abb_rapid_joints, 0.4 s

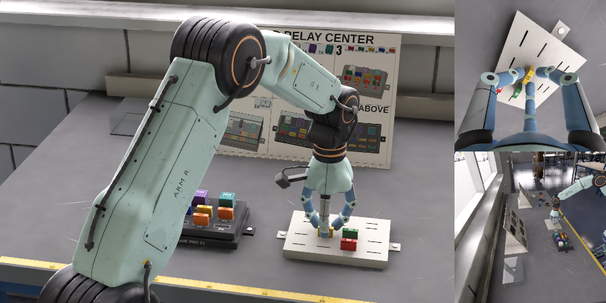R joints 17 31 86 4 52 -27, 511 -163 42, 0 0 -100, 99 12 0, 23, tips 0 -20 146, 17 10 146, -17 10 146. Torso joints 172. Base. Camera -665 -417 844, 82 31 -47, 34 -94 -3
MoveAbsJ [17.3,30.8,86.4,4.4,52.3,-26.9], vmax, fine, tool0;
g_MoveTo 23.0;
Set_thumb [0.0,-19.5,146.3];
Set_index [17.1,9.6,146.4];
Set_middle [-16.9,9.6,146.2];
Set_torso [172.1];
Set_base [0.0,0.0,0.0];

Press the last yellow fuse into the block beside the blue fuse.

MoveAbsJ [17.3,30.7,86.6,4.4,52.1,-26.8], vmax, fine, tool0;
g_MoveTo 14.6;
Set_thumb [0.0,-15.5,146.3];
Set_index [13.1,7.6,146.4];
Set_middle [-12.8,7.6,146.2];
